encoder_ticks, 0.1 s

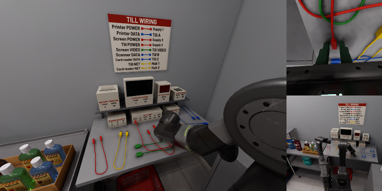R joints -80 16 111 -36 57 107, 284 324 939, 50 -5 -87, 10 99 0, 22. Torso joints 350. Base. Head 60 24. Camera -123 81 1426, 46 79 -41, 86 -51 0
1140,2227,3313,1633,2694,3267,22,350,0,0,2048,2727,2321

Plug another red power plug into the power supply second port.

1143,2230,3315,1629,2687,3269,22,350,0,0,2048,2725,2322
